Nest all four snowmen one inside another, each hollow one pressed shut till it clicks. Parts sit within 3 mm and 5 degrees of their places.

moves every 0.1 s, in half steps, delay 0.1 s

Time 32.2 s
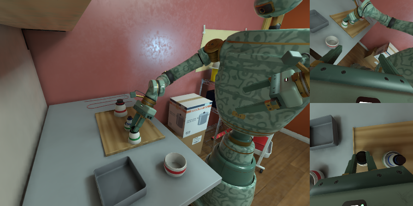C524 R478595384455582466440500580027e521554473 L569540353442556560554471579110e662541297

R502432514500504500500
R501422531500506500500
R502424553500510500500
R502434573500514500500
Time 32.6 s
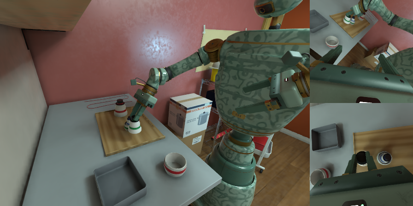C524 R478580389453582467443500582027e518549476 L569540353442556560554471579110e662541297

R502458589500518500500
R503486594500520498500
R504498580500516498500
R501500555502510500500
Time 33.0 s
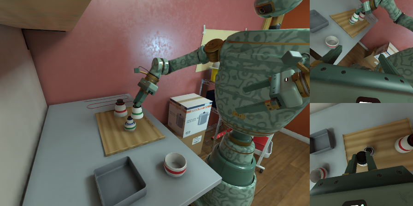C524 R479573407449582473454501589027e518541490 L569540353442556560554471579110e662541297

R502500529
hold
R500500502
hold
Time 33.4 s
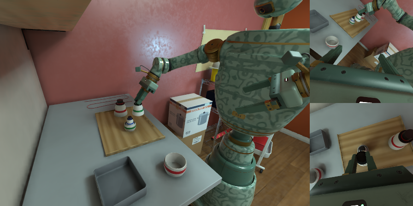C524 R479573413449582475457500590027e520538497 L569540353442556560554471579110e662541297

R498500500
R483500491
R466502484
R455508479
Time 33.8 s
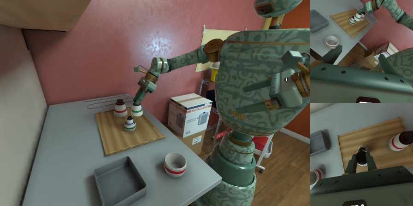C524 R476573411449582476457500590027e519539495 L569540353442556560554472579110e662541297

R455516479
R472530487
R490542496e509524491
R500542500
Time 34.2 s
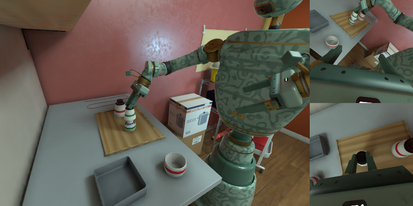C524 R468578408449582476457500590027e518542490 L569540353442556560554472579110e662541297

R502536500
R502522500
hold
hold
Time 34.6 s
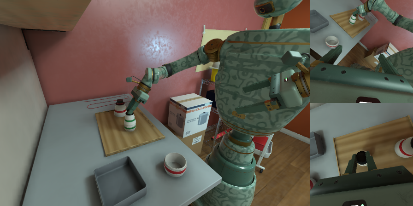C524 R468585408448582475457500590027e520546489 L569540353442556560554471579110e663541297

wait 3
R498500500
R498504500
R500510500
R502514502
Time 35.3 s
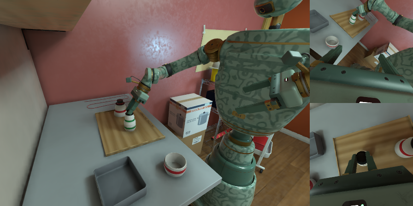C524 R468585408449582475457500590027e520546489 L569540353442556560554472579110e663541297

R502514502
R500512500
R500516500500500498500
hold
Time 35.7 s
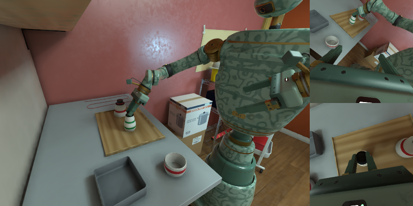C524 R468587408448582475457500590027e521546490 L569540353442556560554472579110e663541297

hold
R500492502
R502466500
R505440495
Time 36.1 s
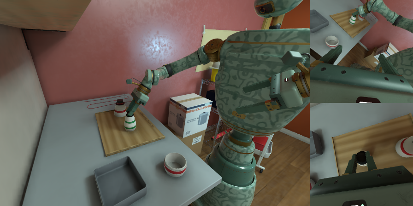C524 R468586408449582475457500590027e521546490 L569541353442556560554471579110e663541297

R516434486
R538452468500490500500
R559476449500480500500
R573490435500474500500
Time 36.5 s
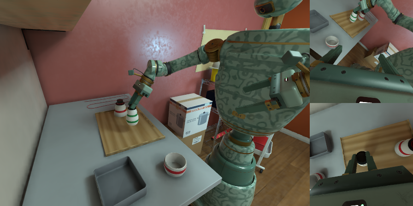C524 R474575403450582473452500588027e518543488 L569540353442556560554472579110e663541297

R585492426500472500500
R589494423500472500500
R589494423498474500500e501526441
R589494423498474500500e504528436
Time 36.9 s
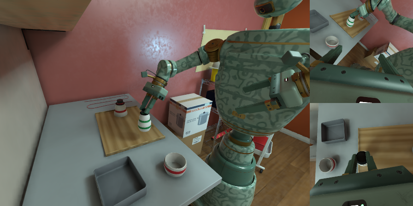C524 R492574387456582464436500577027e517546479 L569540353442556560554472579110e662541297

R589494423500472500500
R591494423500472500500
R591494425498474498500
R584494428498474498500
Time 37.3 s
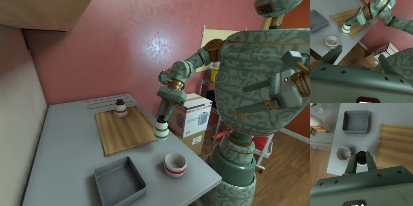C524 R511573371464582456422500562027e518551464 L569540353442556560554472579110e662541297

R580494432500474500500
R563494447500480500500e515510444
R544496465500488500500
R523498483498494500500
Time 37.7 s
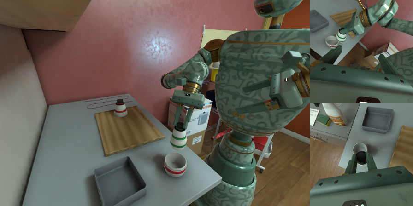C524 R526572358473583451413500549027e521553450 L569540353442556560554471579110e662541297

hold
hold
hold
hold
R491502480
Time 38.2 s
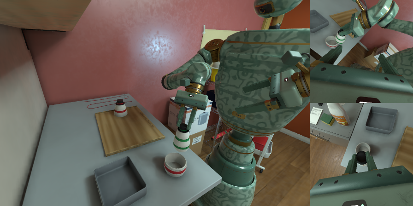C524 R528572356473582450412500547027e522554448 L569540353442556560554472579110e662541297

R478504460
R473510453
R476516458
R484526473
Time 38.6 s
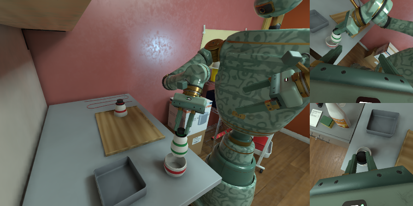C524 R524573350474582450412500547027e522553443 L569540353442556560554471579110e662541297

R496534489
R500538500
R500540502
R500536502
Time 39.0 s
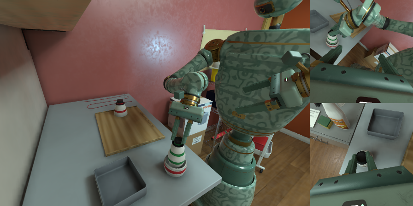C524 R522580346473582450412500547027e524555442 L569540353442556560554472579110e662541297

R502532502
R502524502e510514504
R500516500e508510501
R500508500e504504501
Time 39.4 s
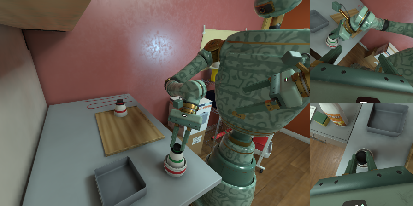C524 R522587346473582450412500547027e526558443 L569540353442556560554471579110e662541297

R502502500500500500517e502500500
hold
hold
hold
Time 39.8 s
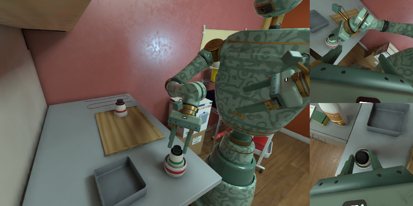C524 R522588346473582450412500547043e527559443 L569540353442556560554472579110e663541297

hold
hold
R500474502
R497454506
R479460527500508500500
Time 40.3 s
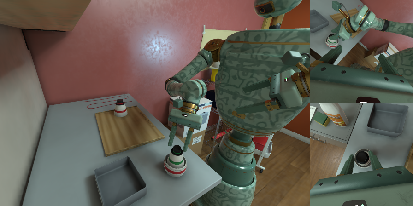C524 R522584346473582449412500547044e526558443 L569540353442556560554471579110e663541297

R461476555500518500529
R445488578500524500500
R437496591502528500500e485498570
R435500593502530500500e488498573
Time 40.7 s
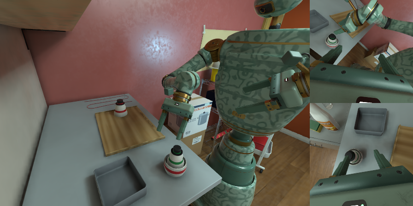C524 R513580359467582453419500559073e522555451 L569540353442556560554471579110e663541297

R432500595500530500500e490492577
R432500598500532500500
R434500597500532500500
R434500597502530500500
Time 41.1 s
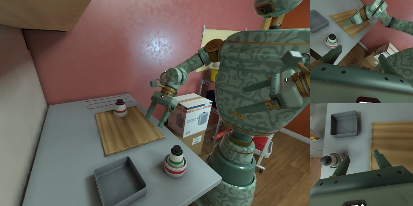C524 R499580379457582462435501576073e520554468 L569540353442556560554471579110e662541297

R434500595502530500500
R434500595500530500500
R434500597500530500500
R434498599502530502500
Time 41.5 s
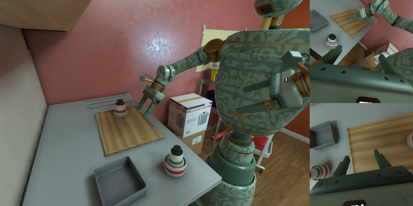C524 R484580400450582473453501588073e519548484 L569540353442556560554471579110e662541297

R436500599502530502500
R436500597500532500500
R436500595500532500500e511472544
R436498597502530500500e512472540
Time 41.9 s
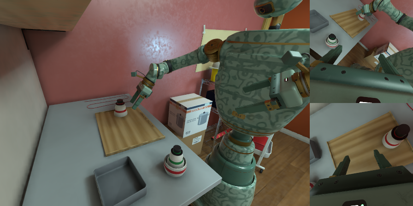C524 R470580421445582485475501597073e521540497 L569540353442556560554471579110e662541297

R436498597502530500500
R438498595500530500500
R446500587500526500500
R457500568500520502500
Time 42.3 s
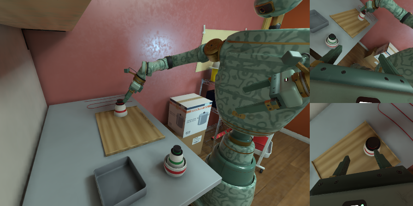C524 R456580441443582498497500600073e523534505 L569540353442556560554471579110e663541297

R470498546502514502500
R486498526502508500500
R497498508500504500500
hold
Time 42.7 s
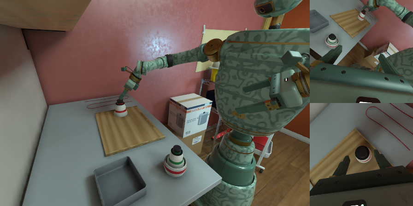C524 R451580450443582503506500600073e524531507 L569540353442556560554471579110e663541297

hold
hold
hold
R489512502
R479522503
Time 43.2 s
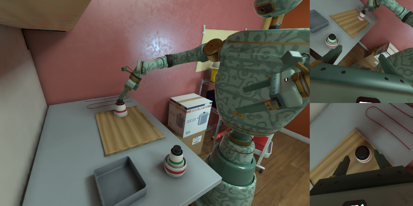C524 R451580450443582503506500600073e524531507 L569540353442556560554472579110e663541297

R479526503
R484524501
R490520500
R494518501
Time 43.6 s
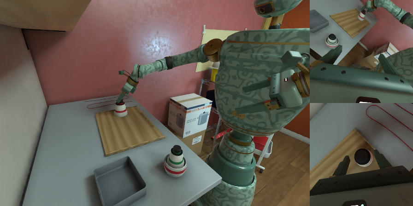C524 R446586450443582503506500600073e523535505 L569540353442556560554472579110e663541297

R496518501
R496518499
hold
hold
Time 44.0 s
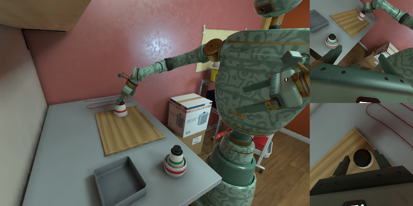C524 R445590450443582503506500600073e523537503 L569540353442556560554472579110e663541297

hold
R502500500500500500460
R502500500500500500460
R500500500500500500465
hold
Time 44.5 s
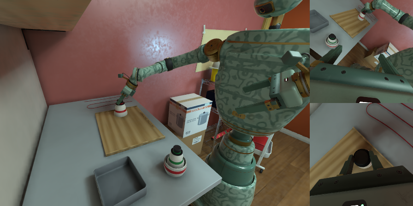C524 R445590450443582503506500600037e523537503 L569540353442556560554472579110e663541297

hold
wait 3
R502476500
R505454497500498500500
R519454481500492500500
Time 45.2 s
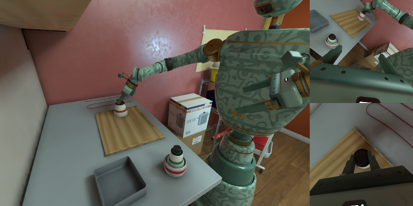C524 R445588450443582503506500600036e523536503 L569540353442556560554471579110e663541297

R537466459500482500500
R556476438500474500500
R569478424500468500500
R576480417500466500500
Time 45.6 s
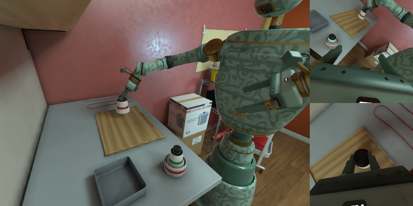C524 R453580442442582496494500600036e523533505 L569540353442556560554471579110e663541297

R578480415500464498500
R578482415500464498500
R576480415500464500500
R576480417498466500500
